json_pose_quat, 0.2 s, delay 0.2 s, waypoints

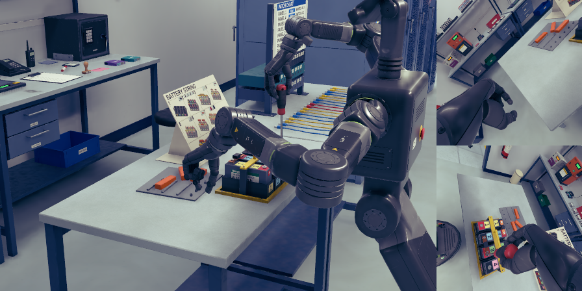R 378 -223 324, -16 -16 -97, 72 66 -23, 26, tips 17 28 126, 23 71 129, 2 69 129, -10 41 66, -22 39 60. L 366 372 201, 0 0 -100, -99 17 0, 6, tips 16 -32 124, 16 -62 126, 6 -43 74, -10 -40 66, -22 -39 59. Base. Camera -306 1658 792, 42 -85 -31, -90 -44 0
{"right": {"position": [0.378, -0.223, 0.324], "rotation": [0.043, -0.399, -0.910, 0.108], "gripper": 0.026, "thumb": [0.017, 0.028, 0.126], "index": [0.023, 0.071, 0.129], "middle": [0.002, 0.069, 0.129], "ring": [-0.010, 0.041, 0.066], "little": [-0.022, 0.039, 0.060]}, "left": {"position": [0.366, 0.372, 0.201], "rotation": [0.002, 0.646, -0.763, 0.000], "gripper": 0.006, "thumb": [0.016, -0.032, 0.124], "index": [0.016, -0.062, 0.126], "middle": [0.006, -0.043, 0.074], "ring": [-0.010, -0.040, 0.066], "little": [-0.022, -0.039, 0.059]}, "base": [0.000, 0.000, 0.000]}

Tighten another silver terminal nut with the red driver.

{"right": {"position": [0.376, -0.225, 0.324], "rotation": [0.036, -0.424, -0.902, 0.076], "gripper": 0.011, "thumb": [0.018, 0.044, 0.121], "index": [0.023, 0.064, 0.127], "middle": [0.002, 0.061, 0.127], "ring": [-0.010, 0.041, 0.065], "little": [-0.021, 0.039, 0.060]}, "left": {"gripper": 0.005, "thumb": [0.015, -0.032, 0.124], "little": [-0.021, -0.039, 0.059]}}
